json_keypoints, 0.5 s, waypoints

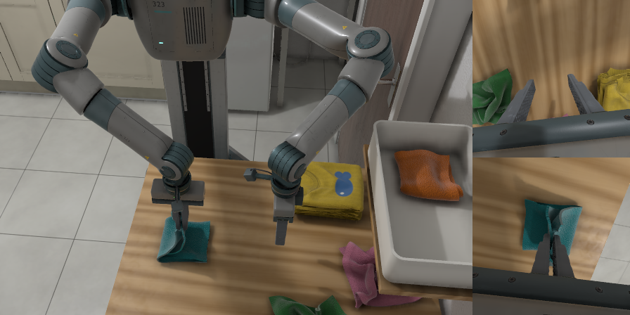R 633 25 93, -1 -3 -100, -3 -100 3, 7. L 669 289 129, 0 0 -100, -100 7 0, 66. Base. Camera 1388 198 1184, -68 -2 -74, -2 100 -1
{"right": {"points": [634.6, 28.4, 213.1, 633.7, 37.9, 92.7, 632.9, 11.2, 93.6]}, "left": {"points": [669.0, 290.0, 249.3, 625.9, 292.3, 129.2, 712.0, 286.4, 129.3]}, "base": [0.0, 0.0, 0.000]}

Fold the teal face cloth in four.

{"right": {"points": [636.1, 103.3, 156.6, 635.0, 87.8, 36.9, 634.2, 62.0, 43.2]}, "left": {"points": [670.0, 288.7, 249.5, 626.0, 291.1, 129.8, 712.0, 285.1, 129.1]}, "base": [0.0, -0.1, -0.001]}
